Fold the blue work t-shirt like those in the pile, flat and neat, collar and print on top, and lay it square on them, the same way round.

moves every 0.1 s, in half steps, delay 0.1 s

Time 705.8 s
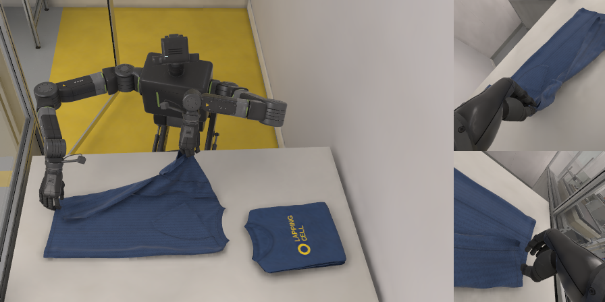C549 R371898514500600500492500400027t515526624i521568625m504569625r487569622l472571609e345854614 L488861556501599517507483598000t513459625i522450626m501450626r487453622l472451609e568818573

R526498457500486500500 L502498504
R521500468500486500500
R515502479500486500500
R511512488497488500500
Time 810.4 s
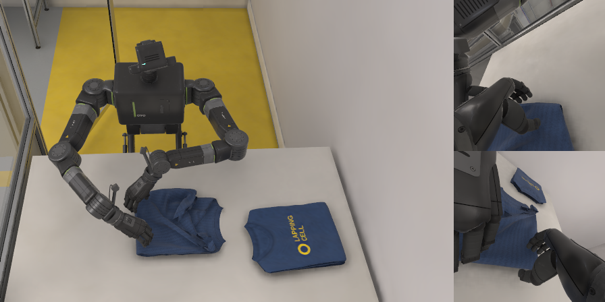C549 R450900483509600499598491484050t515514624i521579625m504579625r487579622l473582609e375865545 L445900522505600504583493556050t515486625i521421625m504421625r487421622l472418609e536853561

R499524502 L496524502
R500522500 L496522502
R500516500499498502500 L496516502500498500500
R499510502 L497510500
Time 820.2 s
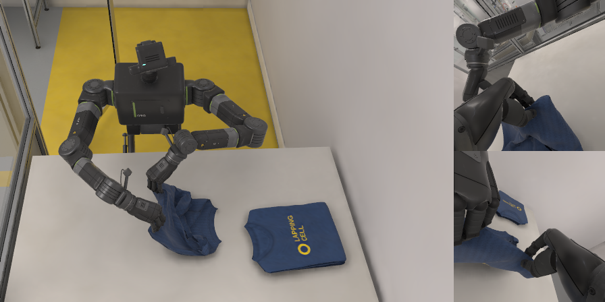C549 R468870481527596495594473481003t518534625i522552626m509552627r487548622l472549610e387854543 L463870521492600494578510562002t514466624i522448626m503449626r487451622l473451609e553845572

R508442499497502490500 L511440498495494506500e507478510
R506442499499502492500 L510440500495496506500e505474511
R504440501499502492500 L507440500494496505500
R504440501499502492500 L506438502494496505500
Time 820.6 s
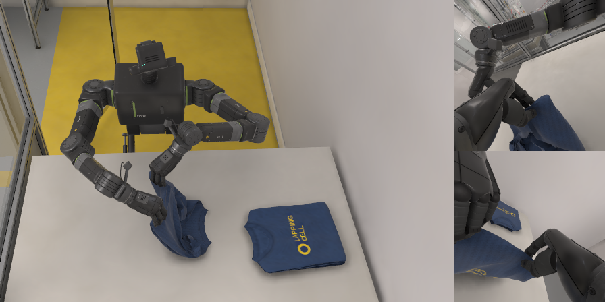C549 R470859480532595494592467480003t518534625i522552626m509552627r487548622l472549610e390849543 L465859520488599490575515564002t514466624i522448626m503449626r487451622l473451609e555840575

R504444501497502493500 L506442502495496506500
R504442501497502493500 L504440501495496506500
R502440501497502493500 L506440499494496505500
R502440501499502492500 L503440502494496505500
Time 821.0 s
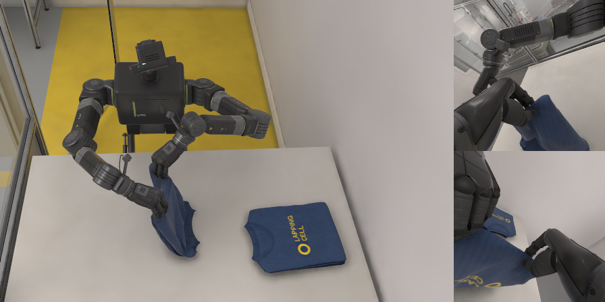C549 R472847480537593492590463479003t518534625i522553626m509552627r487548622l472549610e392843544 L467847520484598486572521566002t514466624i522448626m503449626r487451622l473451609e555836576

R502440501497502490500 L503440502494496505500
R502444501 L503442502495496504500
R502448501497500493500 L502446501495496504500
R500450503497500493500 L502450501495496504500
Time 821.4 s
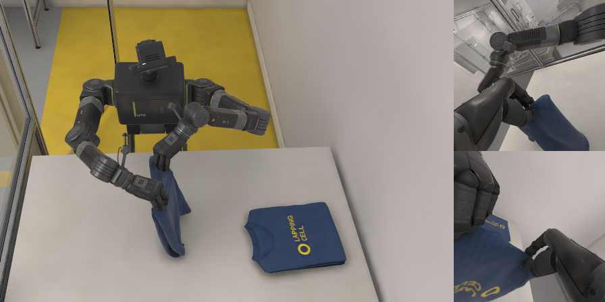C549 R473836479541591491588458479003t518534625i522553626m509553628r487548622l472549610e396837545 L467836519481597482570526567002t514466624i522448626m503449626r487451622l473451609e554833577

R499456502497502493500 L502454501496496505500e497478508
R499458502499502494500 L500458503496496505500e496482505
R499464502499502494500 L500460503495496504500e493482503
R498466503 L500464503
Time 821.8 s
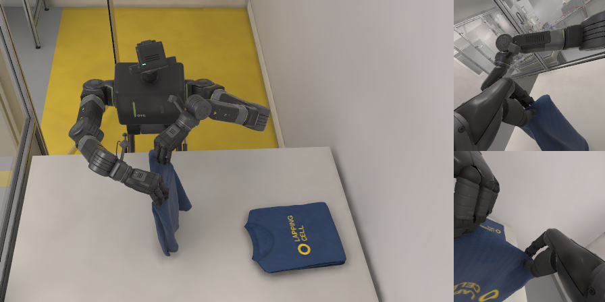C549 R473827479545589489586454479003t518534625i522553626m509553628r487548622l472549610e400831547 L468827519479595479567530568002t514466624i522448626m503449626r487451622l473451609e553829578

R498472503498500496500 L499470504498498503500
R498474503498500496500 L498474503
R498478503 L498478503496498502500
R498482503500502497500 L498482503
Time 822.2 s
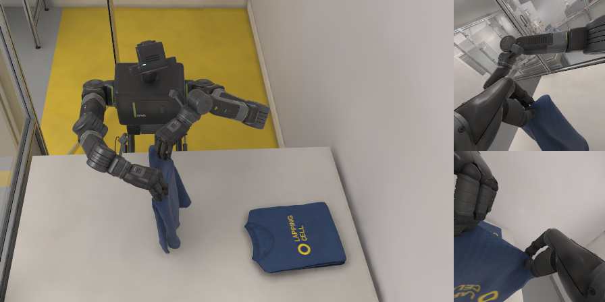C549 R473821479547587489585451479003t518534625i522553626m509553628r487548622l472549610e403827549 L468821519477595477566532568002t514466624i522448626m503449626r487451622l473451609e552826578

R496486505 L498484503
hold
hold
R498498503
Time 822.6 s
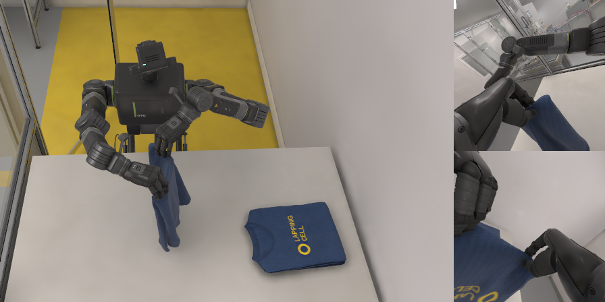C549 R473818479548587488584450478003t518534625i522553626m509553628r487548622l472549610e405824550 L468818519477594476565533568002t514466624i522448626m503449626r487451622l472451609e552825578

hold
hold
hold
hold
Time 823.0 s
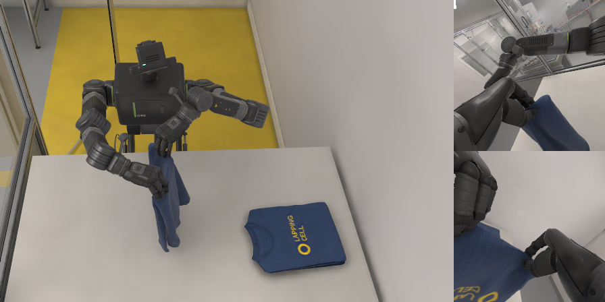C549 R474818479548587488584451478003t518534625i522553626m509553628r487548622l472549610e406824551 L468818519477594476566533568002t514466624i522448626m503449626r487451622l472451609e552825578

hold
hold
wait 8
B502504505
B505516516
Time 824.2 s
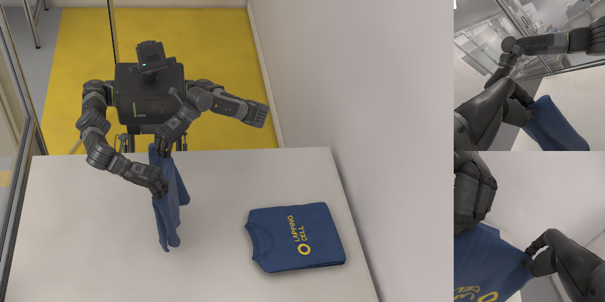C549 R474818479548587488584450478003t518534625i522553626m509553628r487548622l472549610e405824551 L468818519477594476565533568002t514466624i522448626m503449626r487451622l472451609e552825578

B509531531
B513542543
B515549551
B515551551
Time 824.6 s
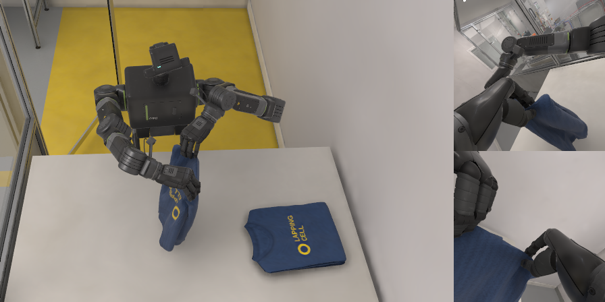C549 R506819480549587493586450487003t518535625i522553626m509553628r487548622l472549610e426824546 L496818519480594474558533574002t514466624i522448626m503448626r487451622l472451609e569825585

B514546546
B511534536
B506520522
hold
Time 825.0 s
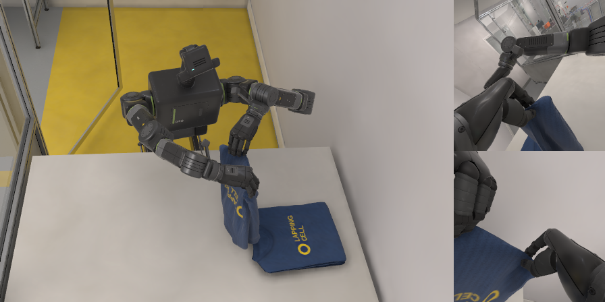C549 R547818485549587499587451498003t519535625i522553626m509553628r487548622l472549610e460824540 L532818524482594471548534581002t513466624i522448626m503448626r487451622l472451609e597825599

hold
hold
hold
hold
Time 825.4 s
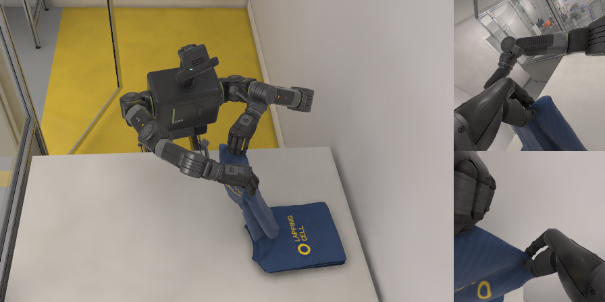C549 R545818485550587500587450498003t519535625i522553626m509553628r487548622l472549610e462824540 L530818524484594471548533581002t513466624i522448626m503448626r487451622l472451609e598825600

hold
hold
hold
hold
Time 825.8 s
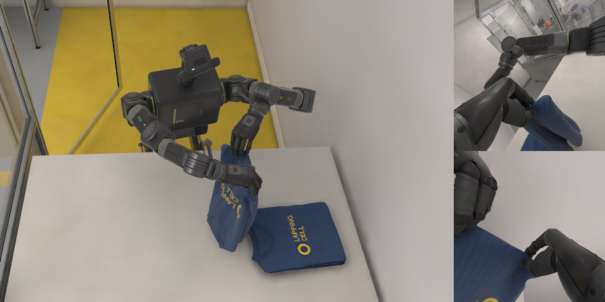C549 R547818486549587500587451499003t519535625i522553626m509553628r487548622l472549610e463824540 L532818524483594471548534581002t513466624i522448626m503448626r487451622l472451609e599825601

hold
hold
hold
hold
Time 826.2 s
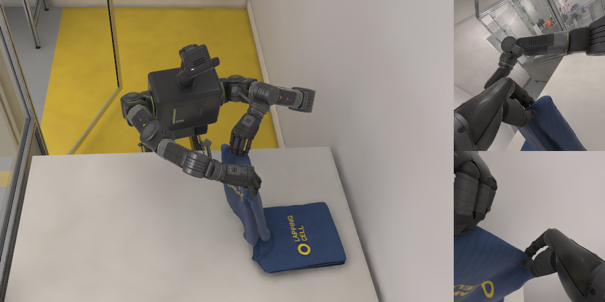C549 R546818486550587500587450499003t519535625i522553626m509553628r487548622l472549610e463824540 L532818524483594471548533581002t513466624i522448626m503448626r487451622l472451609e599825601

hold
hold
hold
hold
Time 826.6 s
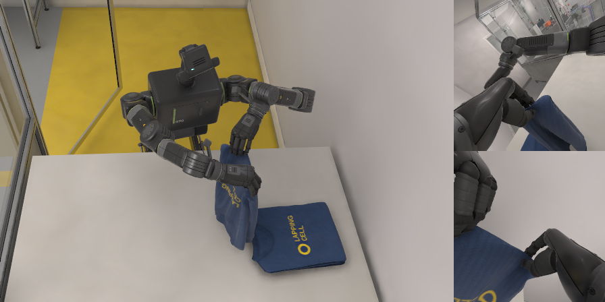C549 R546818486550587500587450499003t519535625i522553626m509553628r487548622l472549610e463824540 L532818524483594471548533581002t513466624i522448626m503448626r487451622l472451609e599825601

hold
hold
hold
hold
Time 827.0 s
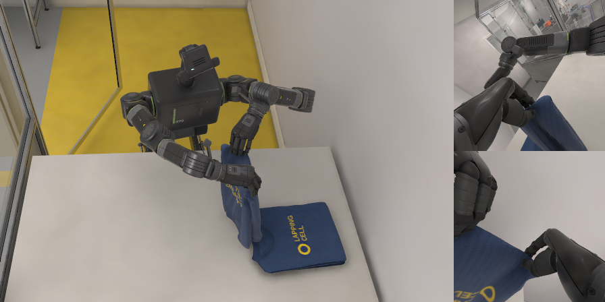C549 R546818486550587500587450499003t519535625i522553626m509553628r487548622l472549610e463824540 L532818524483594471548533581002t513466624i522448626m503448626r487451622l472451609e599825601

hold
hold
hold
hold
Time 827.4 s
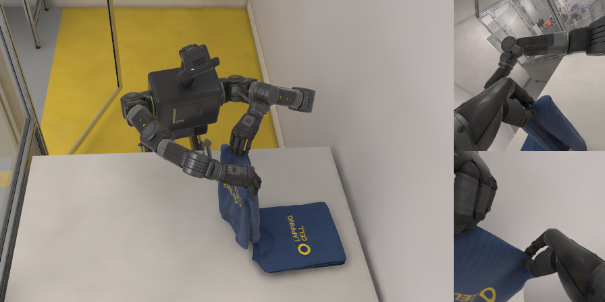C549 R546818486550587500587450499003t519535625i522553626m509553628r487548622l472549610e463824540 L532818524483594471548533581002t513466624i522448626m503448626r487451622l472451609e599825601

hold
hold
hold
hold
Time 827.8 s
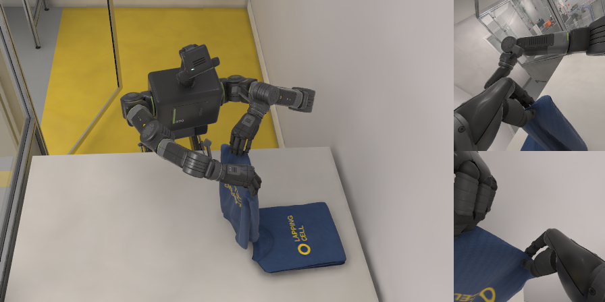C549 R546818486550587500587450499003t519535625i522553626m509553628r487548622l472549610e463824540 L532818524483594471548533581002t513466624i522448626m503448626r487451622l472451609e599825601

hold
hold
hold
hold
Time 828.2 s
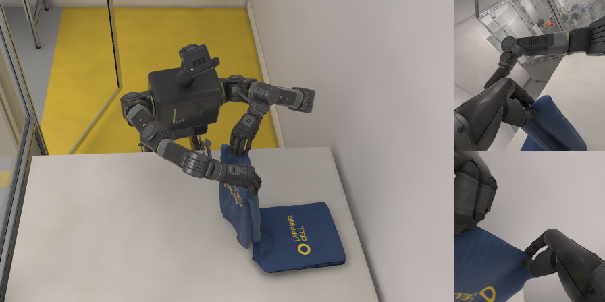C549 R546818486550587500587450499003t519535625i522553626m509553628r487548622l472549610e463824540 L532818524483594471548533581002t513466624i522448626m503448626r487451622l472451609e599825601

hold
hold
hold
hold
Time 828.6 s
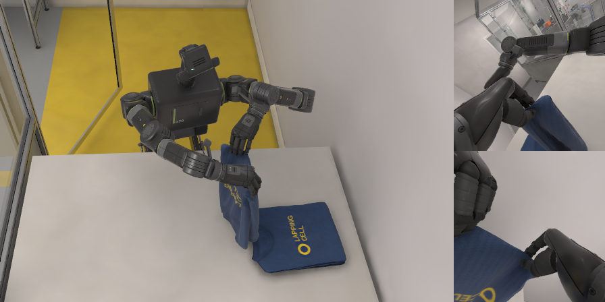C549 R546818486550587500587450499003t519535625i522553626m509553628r487548622l472549610e463824540 L532818524483594471548533581002t513466624i522448626m503448626r487451622l472451609e599825601

hold
hold
hold
hold
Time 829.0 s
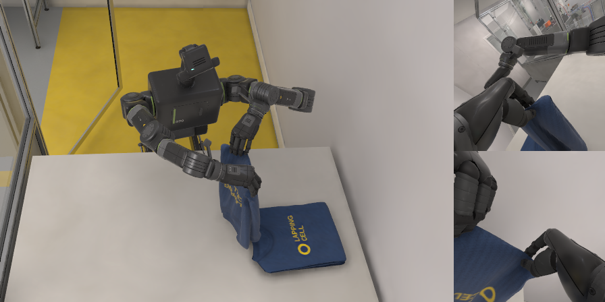C549 R546818486550587500587450499003t519535625i522553626m509553628r487548622l472549610e463824540 L532818524483594471548533581002t513466624i522448626m503448626r487451622l472451609e599825601

hold
hold
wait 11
R495498504 L497498500500502500500
R494498501500502497500 L498498499499504502500
